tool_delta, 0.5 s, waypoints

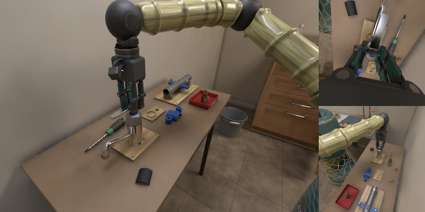R -86 247 425, -1 100 2, -82 -2 57, 32. Camera 1199, 0 52 86, 100 0 0

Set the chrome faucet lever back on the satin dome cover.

R498498505497502499468
